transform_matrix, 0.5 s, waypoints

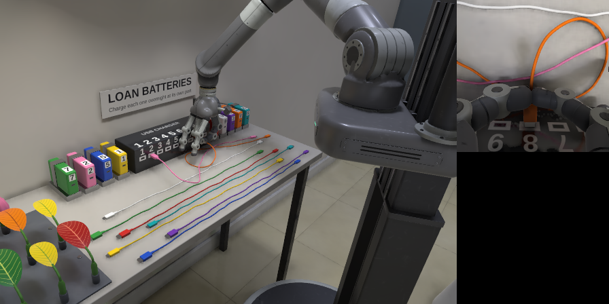R 513 -280 49, -4 7 -100, 45 89 5, 0, tips 0 -12 159, 30 94 177, 0 7 161, -30 93 176. Base. Camera 223 848 608, 16 -88 -46, -97 -22 8
matrix: -0.893 0.448 -0.040 0.513 0.445 0.893 0.070 -0.280 0.067 0.045 -0.997 0.049; gripper: 0.000; thumb: 0.000 -0.012 0.159; index: 0.030 0.094 0.177; middle: 0.000 0.007 0.161; ring: -0.030 0.093 0.176
base: 0.000 0.000 0.000

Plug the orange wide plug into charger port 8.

matrix: -0.913 0.406 -0.037 0.524 0.404 0.913 0.063 -0.284 0.059 0.043 -0.997 0.051; thumb: 0.000 0.007 0.145; index: 0.030 0.095 0.177; middle: 0.000 -0.023 0.138; ring: -0.030 0.094 0.176
